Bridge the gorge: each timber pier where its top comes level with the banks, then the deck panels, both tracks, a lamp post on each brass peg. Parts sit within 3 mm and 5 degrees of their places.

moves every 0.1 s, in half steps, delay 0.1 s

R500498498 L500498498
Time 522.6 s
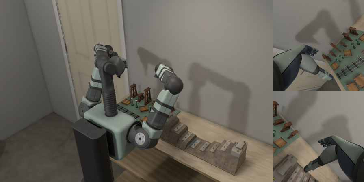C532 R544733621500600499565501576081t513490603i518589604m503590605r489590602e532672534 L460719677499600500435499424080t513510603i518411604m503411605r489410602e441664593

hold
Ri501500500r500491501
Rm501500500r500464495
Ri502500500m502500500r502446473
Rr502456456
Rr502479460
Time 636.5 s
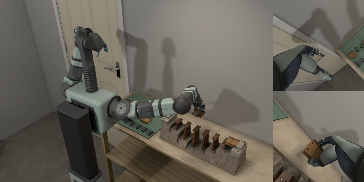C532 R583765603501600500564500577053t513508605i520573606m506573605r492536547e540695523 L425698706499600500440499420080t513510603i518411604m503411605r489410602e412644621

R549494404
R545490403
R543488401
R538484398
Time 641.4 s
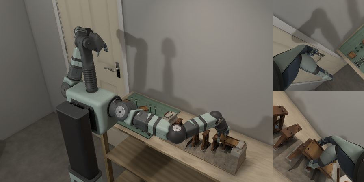C532 R605772552501600500563499577069t513500605i520582606m506581606r492535549e532718500 L425698706499600500440499420080t513510603i518411604m503411605r489410602e412644622

R496484501r500499505
R494460503500498500500
R479448521500494500500r500500502
R454456549500490500500
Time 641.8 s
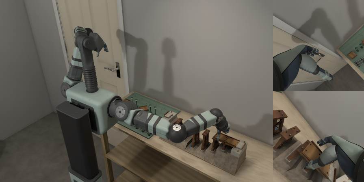C532 R604767553501600500563499578072t513497605i520582606m506582606r492533555e532717501 L425698706499600500440499420080t513510603i518411604m503411605r489410602e412644622

R433474570500486500500e497494494
R424494581500484500500
R423506583500482500500
R425506585500482500500
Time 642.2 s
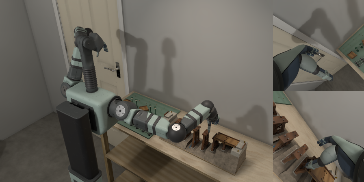C532 R591764568501600500554499584072t513497605i520582606m506582606r492534555e532716500 L425698707499600500440499420080t513510603i518411604m503411605r489410602e412644622

R425504585500482500500
R423502585502482502500
R423498585502482502500
R421496586502482500500
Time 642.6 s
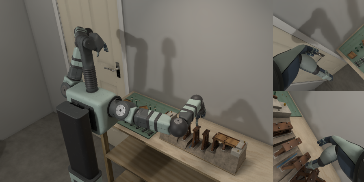C532 R575765587500600500543500590072t513497605i520582606m506582606r492534555e534711503 L425698706499600500440499420080t513510603i518411604m503411605r489410602e412644622

R423494585502484500500
R423494583500484500500
R423494585500482500500
R423494585502482500500
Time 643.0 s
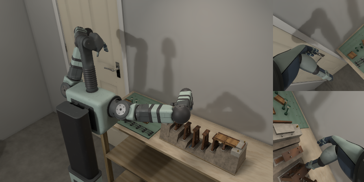C532 R560764605501600500531500595072t513497605i520582606m506582606r492534555e538700514 L425698706499600500440499420080t513510603i518411604m503411605r489410602e412644622

R423492585502482500500
R423492585500482500500
R425498583500482500500
R425506585502482500500
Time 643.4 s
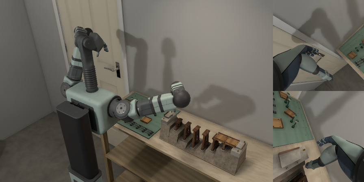C532 R544764623500600500518500598072t513497605i520582606m506582606r492534555e541689531 L425698706499600500440499420080t513510603i518411604m503411605r489410602e412644621

R427516583502484502500
R426526581500484502500e492502600
R428532579500484500500e487512599
R428536579502484500500e481518599
